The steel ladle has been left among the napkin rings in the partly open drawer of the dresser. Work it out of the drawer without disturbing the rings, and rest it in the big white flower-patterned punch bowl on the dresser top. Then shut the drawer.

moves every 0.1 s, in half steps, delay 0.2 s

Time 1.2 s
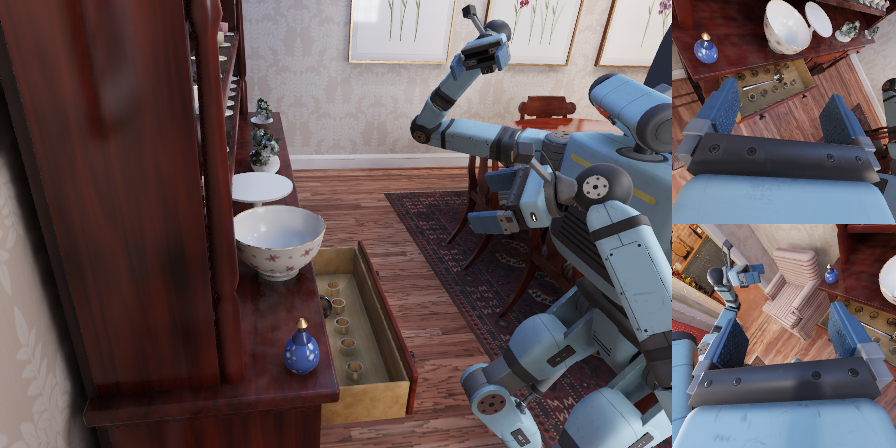C527 R580540532456531416422533553094e576603630 L564580434426539555543464583094e632630343

hold
R496502498
R487506489503496501500
R472516475507492500500e494504490
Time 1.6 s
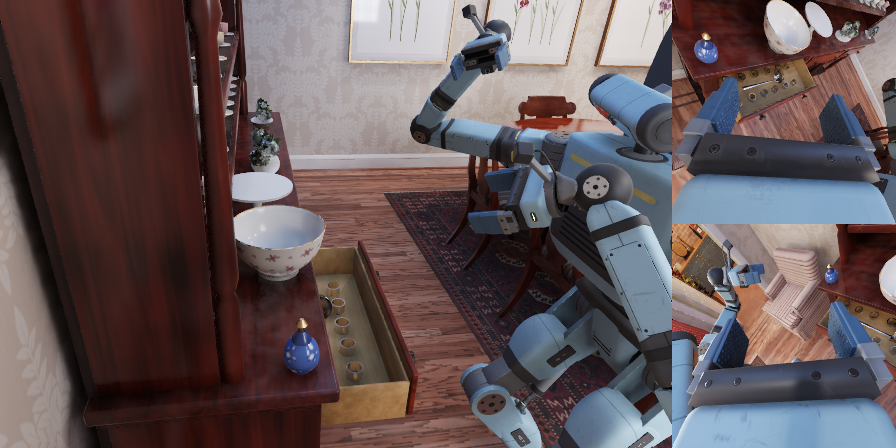C527 R580540532456531416422533553094e576603630 L564580434426539555543464583094e632630343

R451532459512488500500e491510484
R434548442516482500500e486514476
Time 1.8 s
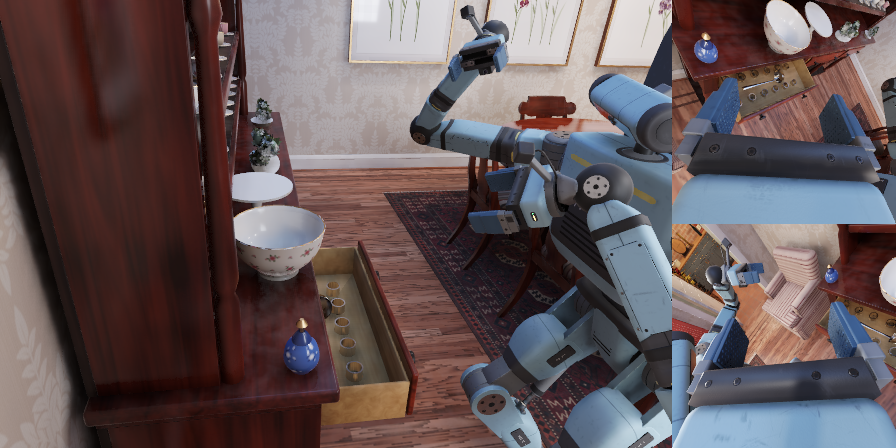C527 R578541531458532415421532552094e576604629 L565580434426539555543464583094e632630343

R418568427519478501500e482522469
R406592414519474501500e482528464
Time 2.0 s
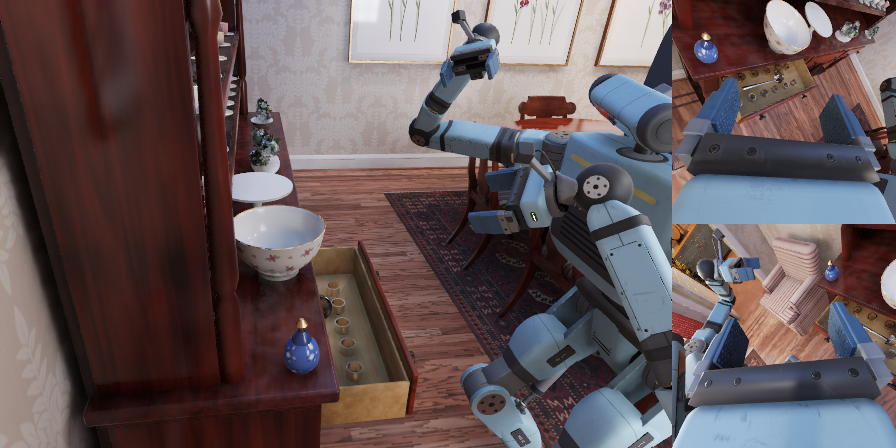C527 R572545525463537415418529549094e575605628 L565580434426539555543464583094e632630343

R398618404522472501500e481534463
R397646398523470503500e481534460
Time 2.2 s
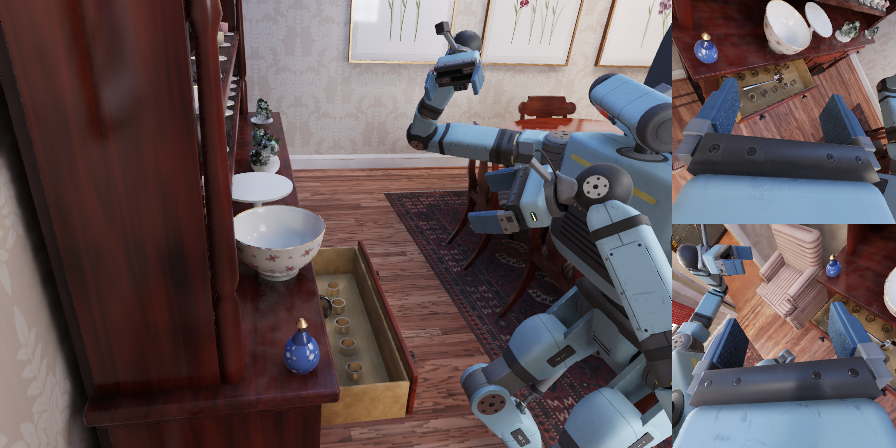C527 R562554517470543415414526543094e573607624 L564580434426539555543464583094e632630343

R403676397522468506500e483540454
R415698401521468509500e485544455
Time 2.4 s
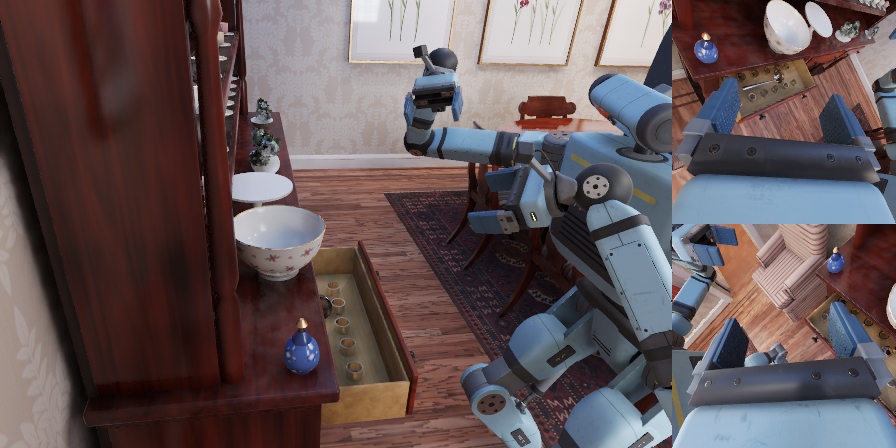C527 R551568506480550416409522535094e570610620 L564580434426539555543464583094e632630343

R428716412522470510500e487540454
R443726427521470513500e490540455
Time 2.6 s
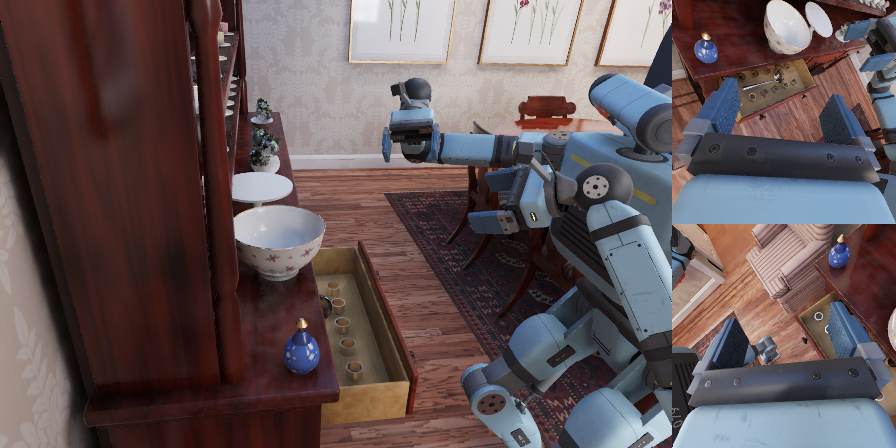C527 R540588495489557419405518525094e568615615 L564580434426539555543464583094e632630343

R460726443521470513500e493542456
R476718459520472514500e495538459
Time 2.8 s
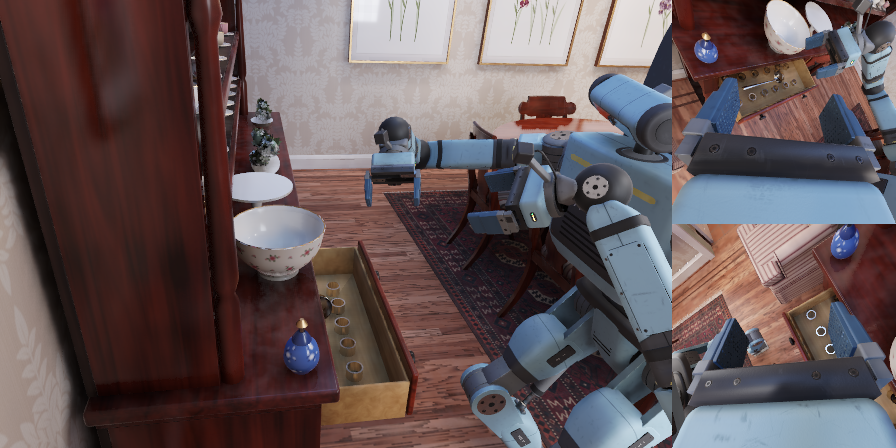C527 R533612486496564423402512515094e567619610 L564580434426539555543464583094e632630343

R487698473517474513500e496530465
R495672487516478512500e498528469
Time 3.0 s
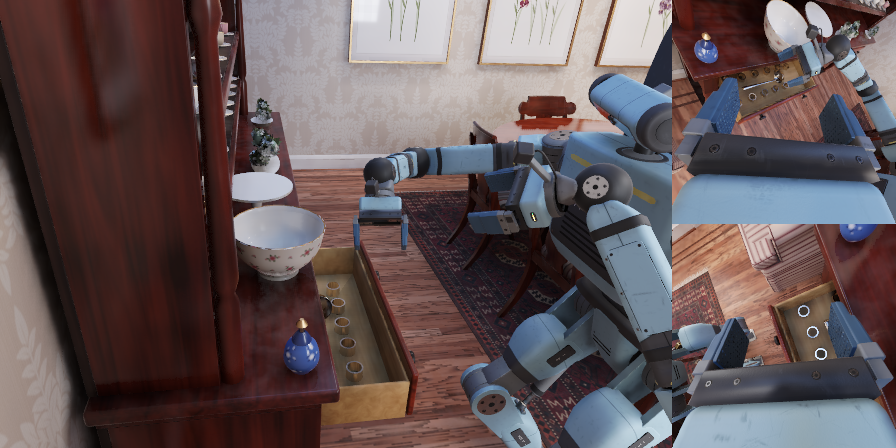C527 R529631481501568427401508506094e566624605 L564580434426539555543464583094e632630343

R500638496513482511500e499522475
R503602501511484510500e499514482
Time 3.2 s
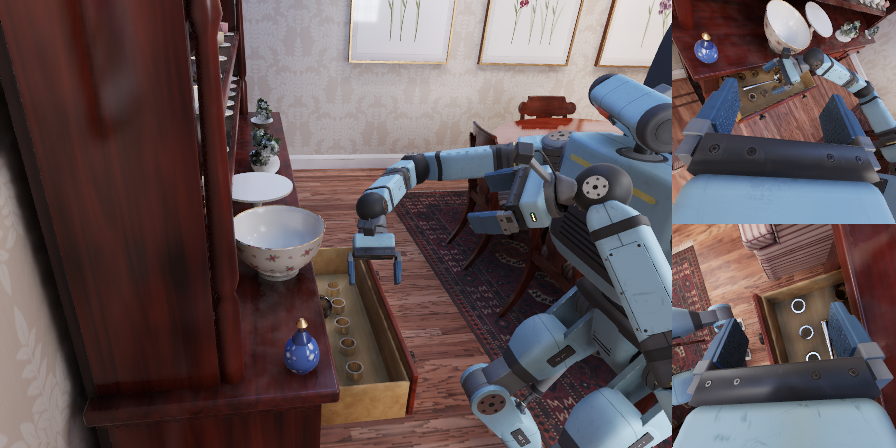C527 R528653477505573432400503496094e565627601 L564580434426539555543464583094e632630343

R504564502506490506500e498506489
R501528502504496502500e500504496
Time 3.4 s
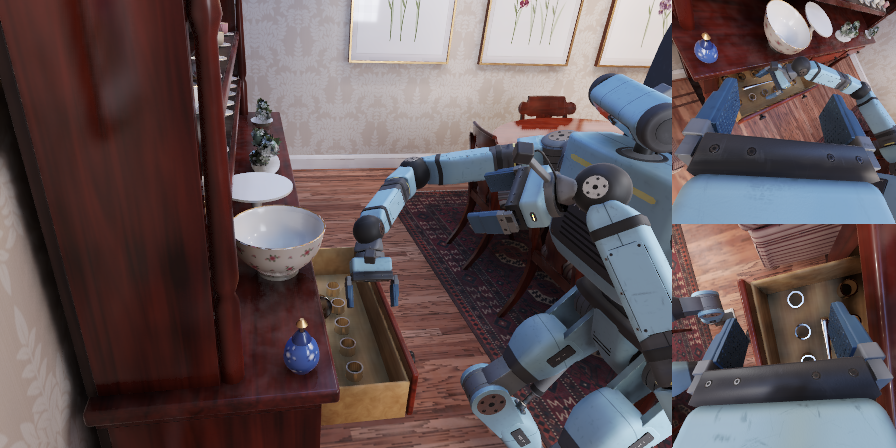C527 R528672477507577437401499487094e565630598 L564580434426539555543464583094e632630343

hold
R500500500
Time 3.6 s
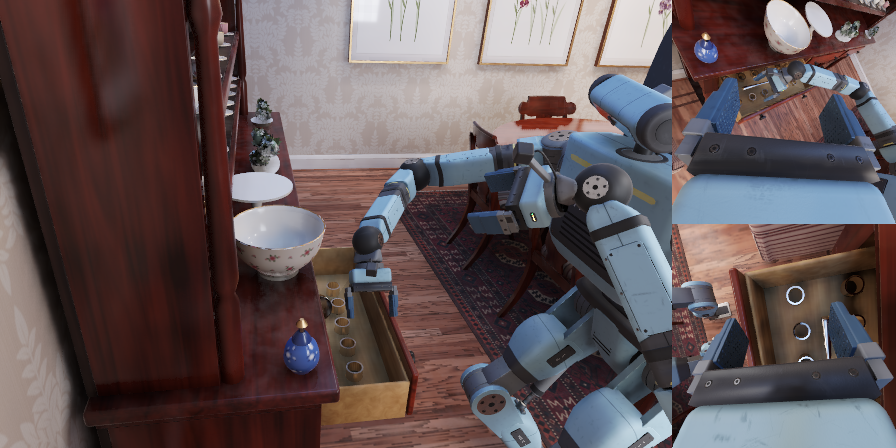C527 R528678477508578438401498484094e565631596 L564580434426539555543464583094e632630343

hold
R500500500500500500491
R503510501
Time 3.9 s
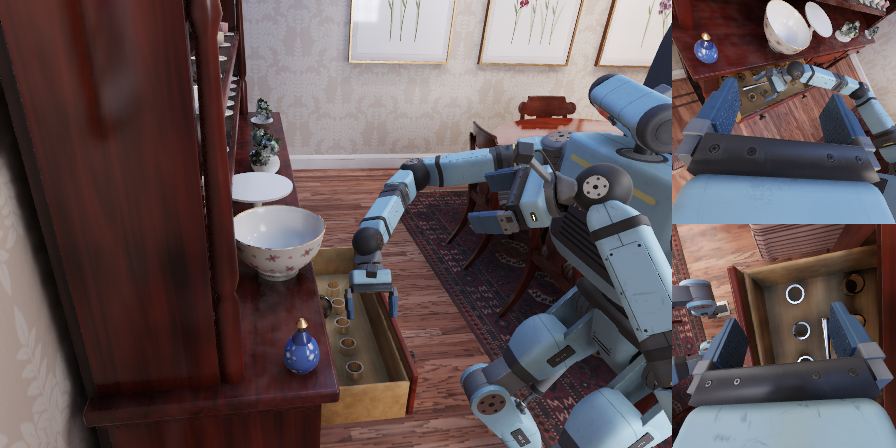C527 R528678477508579439401497484094e565632596 L564580434426539555543464583094e631631343

R504528502500500500481
R505552501
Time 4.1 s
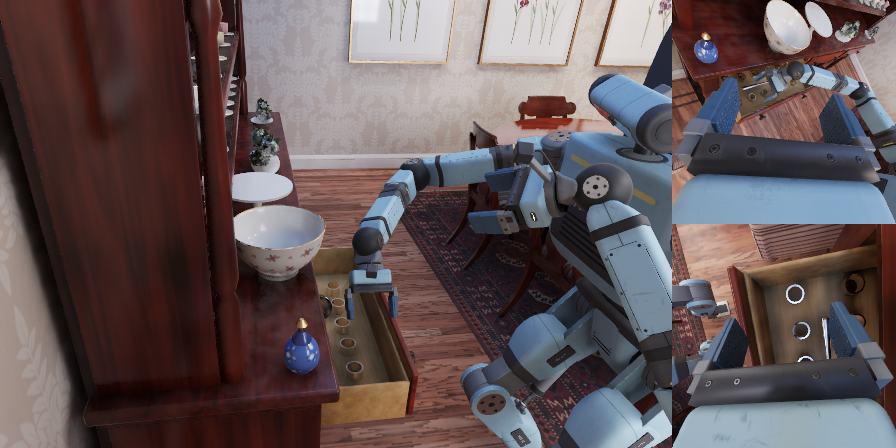C527 R528678477508579439401497484087e565632596 L564580434426539555543464583094e631631344

R510572501500500500493
R510578501
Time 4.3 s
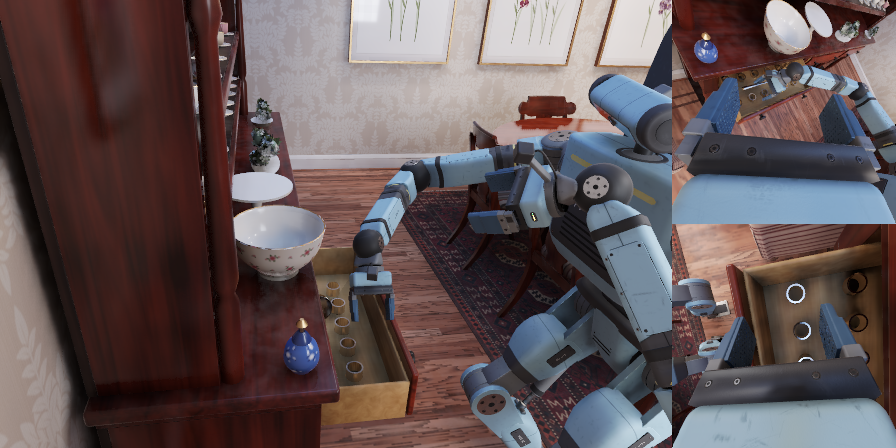C527 R529681477508579439401497484068e566633596 L564580434426539555543464583094e631631344

R508574502
R505568501
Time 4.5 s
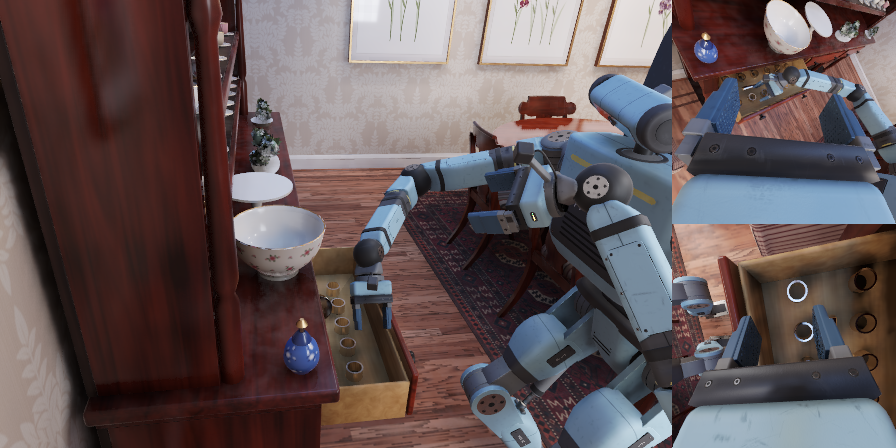C527 R529688477508579439401497484061e567637596 L564580434426539555543464583094e631631344

R503560501
R500546500
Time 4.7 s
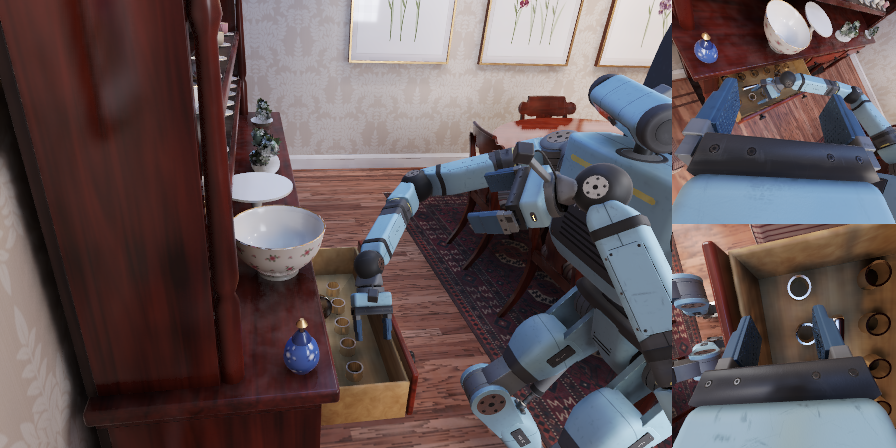C527 R530695477508579439401497484061e568641595 L564580434426539555543464583094e631631344

R498530501
R500516500
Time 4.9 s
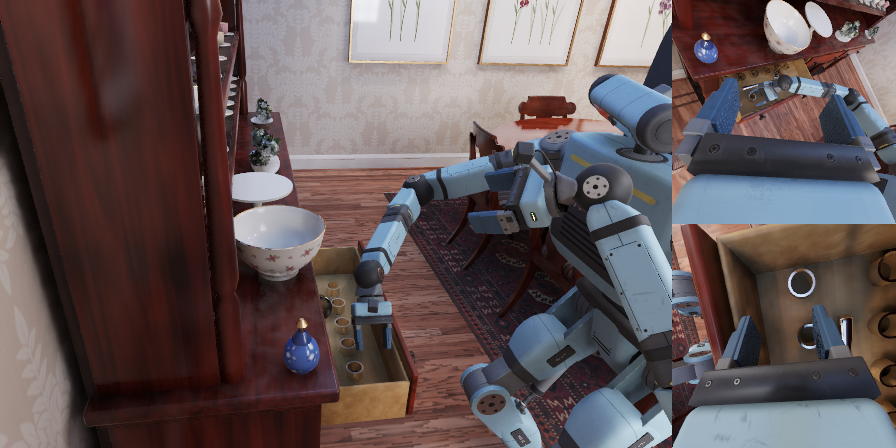C527 R531702478508579439401498484061e569644594 L564580434426539555543464583094e631631344

hold
hold
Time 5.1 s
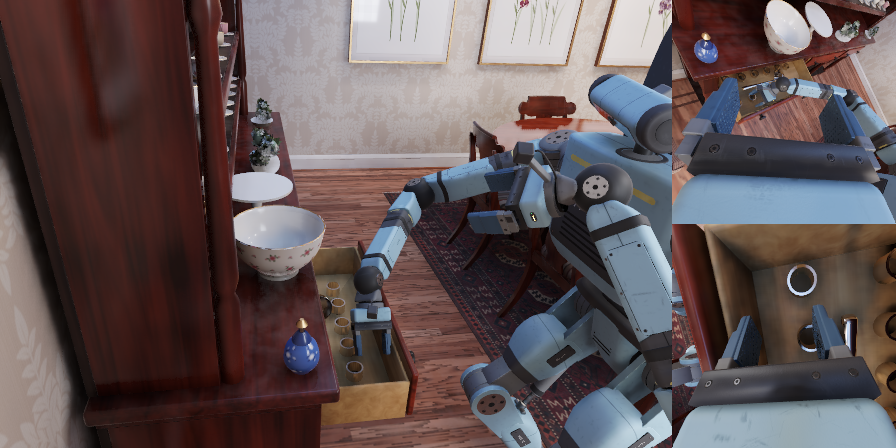C527 R531707478508579439401497484061e570646593 L564580434426539555543464583094e631631344

R500500500
R505500501
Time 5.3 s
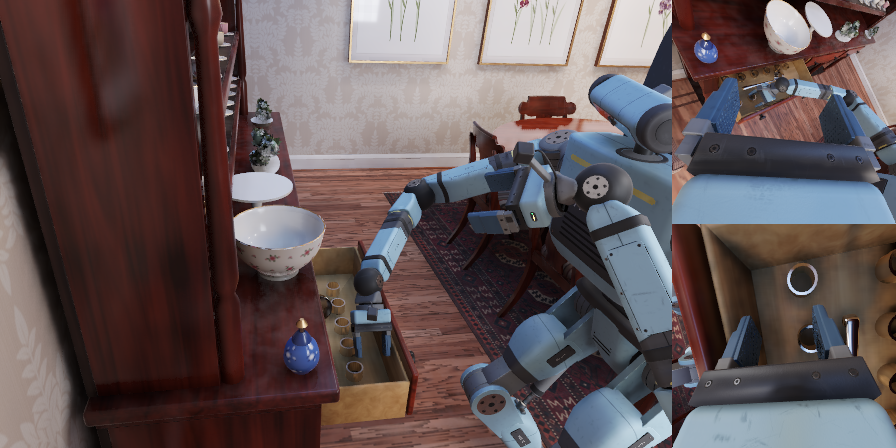C527 R531708478508579439401497484061e570647593 L564580434426539555543464583094e631631344

R513500502
R514500504
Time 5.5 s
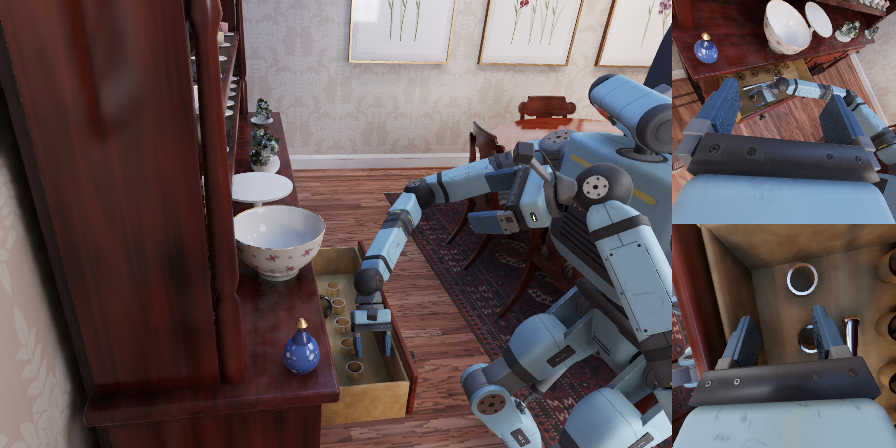C527 R531708478508579439401497484061e570647592 L564580434426539555543464583094e631631344

R511500503
R510500501
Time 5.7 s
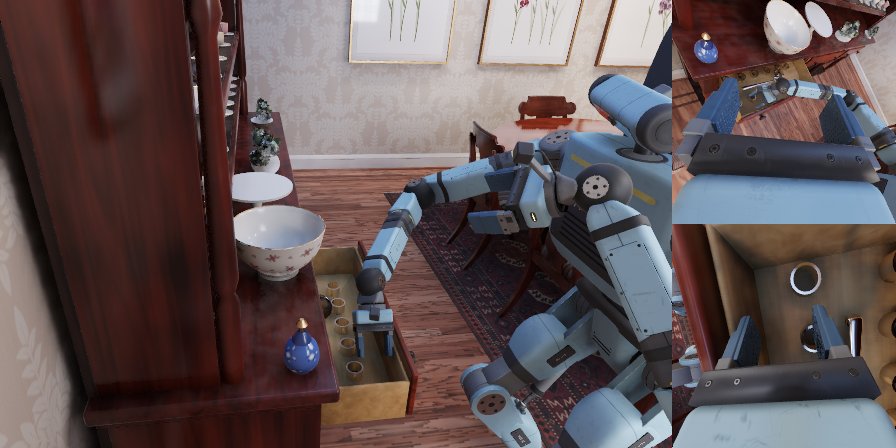C527 R532708478508579439401497484061e570647593 L564580434426539555543464583094e631631343

R510500501
R515500503
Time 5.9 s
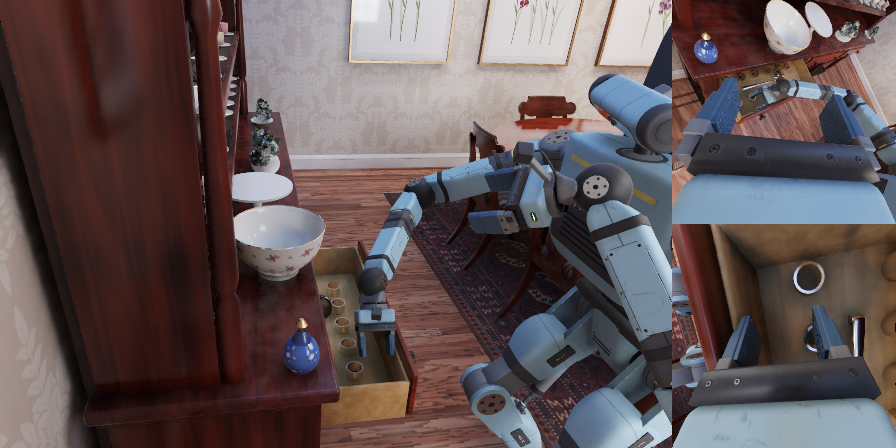C527 R533708478507579439401497484060e571646594 L564580434426539555543464583094e631631343

R520500502
R523500503
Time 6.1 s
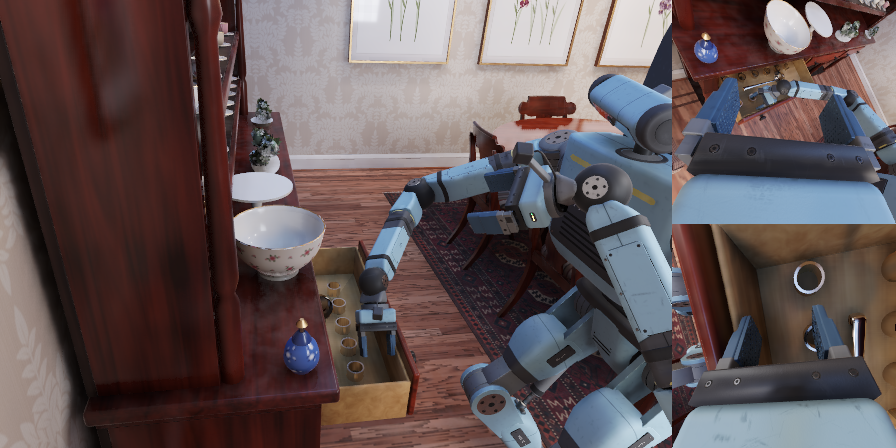C527 R534708478508579439401497484060e571646595 L564580434426539555543464583094e631631344

R525500504
R530500503
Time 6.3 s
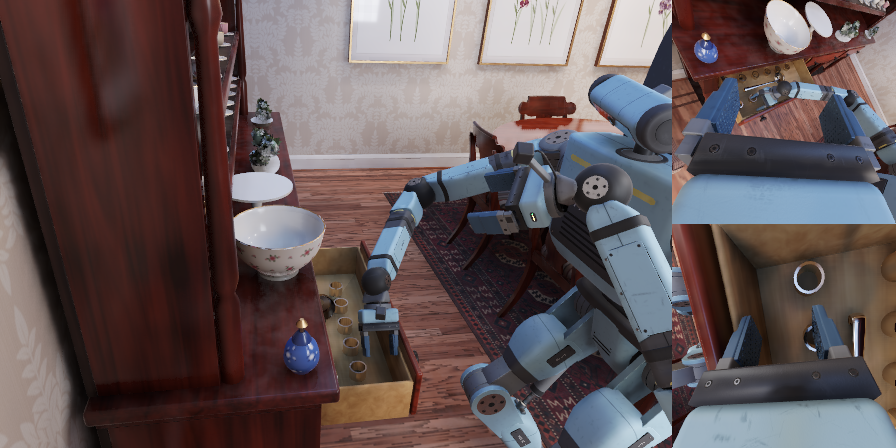C527 R536708479507579439401497484060e571646595 L564580434426539555543464583094e631631343

R533500504
R533500504e503496512
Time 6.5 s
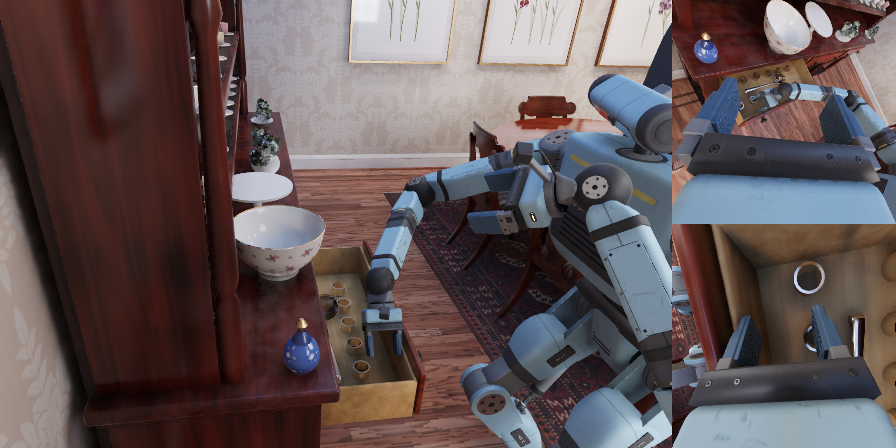C527 R538708479507579439401497484060e571646597 L564580434426539555543464583094e631631344

R533500504e502492515
R531500505
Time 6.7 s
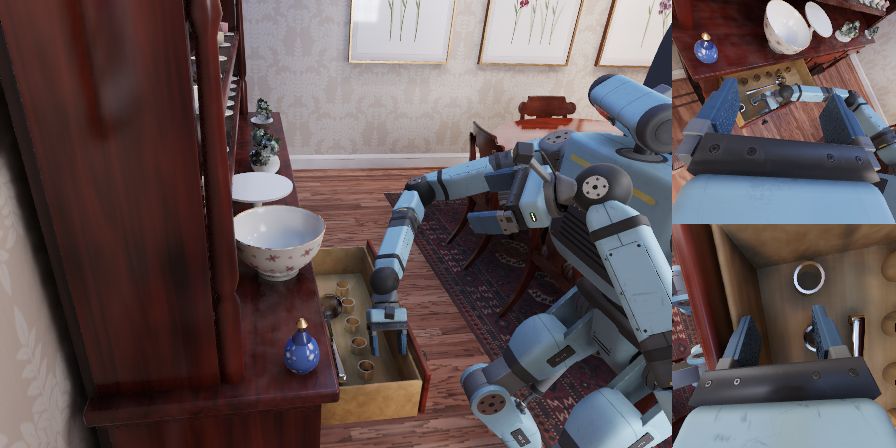C527 R542708479507579439401497484060e572646598 L564580434426539555543464583094e631631344

R528500504
R523500503
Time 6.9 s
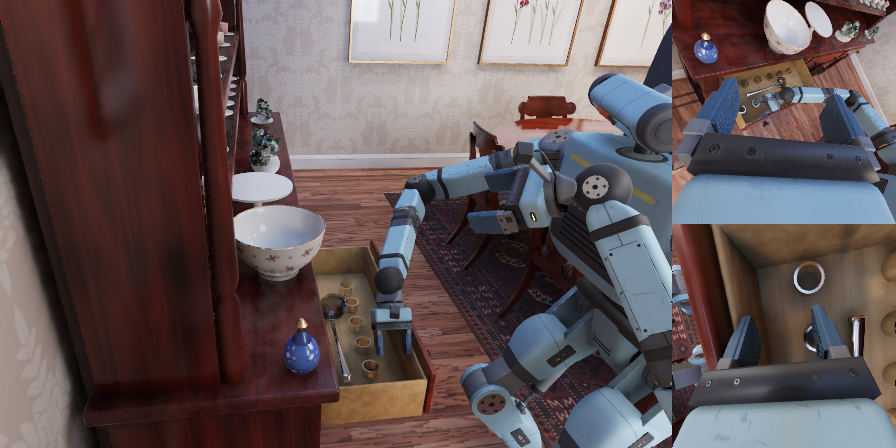C527 R545708480507579439401497484060e572645600 L564580434426539555543464583094e632630343

R520500502
hold
